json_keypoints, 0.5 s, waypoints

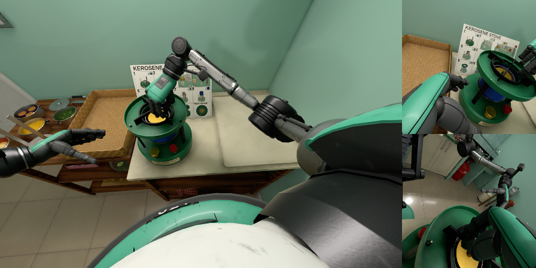R 454 -13 258, 4 17 -99, -51 85 12, 0, tips 16 39 124, 23 53 125, 6 52 125, -10 43 56, -22 42 51. L 401 218 242, -15 -79 -59, -99 11 10, 96, tips 15 12 123, 21 -106 124, 4 -106 125, -13 -107 122, -28 -104 102. Base. Head -20 54. Camera 77 -25 627, 54 -20 -82, -34 -94 1
{"right": {"points": [450.1, -33.0, 376.3, 459.5, -21.6, 256.8, 449.4, -4.6, 259.3], "thumb": [16.0, 39.3, 123.6], "index": [22.9, 52.8, 125.2], "middle": [5.9, 52.2, 125.3], "ring": [-10.1, 43.2, 55.8], "little": [-21.8, 41.6, 51.4]}, "left": {"points": [419.0, 313.3, 312.7, 343.9, 224.5, 247.7, 458.7, 211.8, 236.0], "thumb": [15.1, 12.0, 123.1], "index": [21.1, -105.7, 124.2], "middle": [4.0, -106.2, 125.3], "ring": [-12.5, -106.9, 121.5], "little": [-28.1, -104.4, 102.2]}, "base": [0.0, 0.0, 0.000], "head": [-0.349, 0.943]}

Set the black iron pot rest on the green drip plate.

{"right": {"points": [449.8, -33.6, 373.3, 459.6, -22.3, 253.8, 449.4, -5.2, 256.3], "thumb": [20.9, 71.4, 106.6], "index": [18.9, 35.8, 117.2], "middle": [4.9, 34.3, 114.4], "ring": [-10.2, 43.5, 55.5], "little": [-21.1, 40.7, 52.1]}, "left": {"points": [418.6, 313.3, 313.1, 343.6, 224.5, 248.0, 458.3, 211.8, 236.4]}}
